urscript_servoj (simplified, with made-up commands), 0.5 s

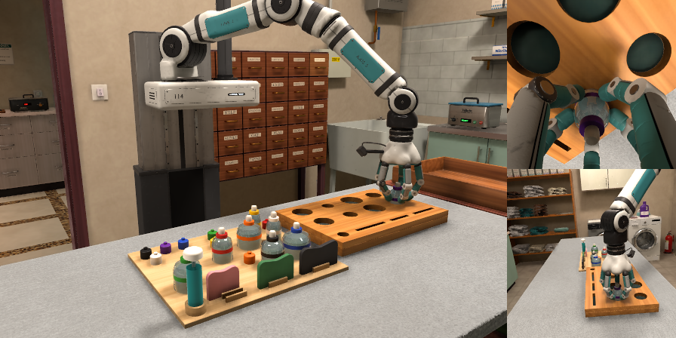R joints -41 68 67 0 46 -47, 560 431 55, 0 0 -100, 4 100 0, 37, tips 0 -26 146, 25 -8 147, 16 22 147, -16 22 147, -25 -8 146. Torso joints 857. Base. Camera 1358 -375 382, -88 42 -23, 43 90 -1
servoj([-0.7100, 1.1803, 1.1614, 0.0002, 0.8010, -0.8251])
rq_move(195)
set_thumb([0.000, -0.026, 0.146])
set_index([0.025, -0.008, 0.147])
set_middle([0.016, 0.022, 0.147])
set_ring([-0.016, 0.022, 0.147])
set_little([-0.025, -0.008, 0.146])
set_torso([0.857])
set_base([0.000, 0.000, 0.0000])

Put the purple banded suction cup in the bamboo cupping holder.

servoj([-0.7100, 1.1813, 1.1622, 0.0006, 0.7995, -0.8252])
rq_move(177)
set_thumb([0.000, -0.032, 0.146])
set_index([0.031, -0.010, 0.147])
set_middle([0.019, 0.026, 0.147])
set_ring([-0.019, 0.026, 0.147])
set_little([-0.031, -0.010, 0.147])
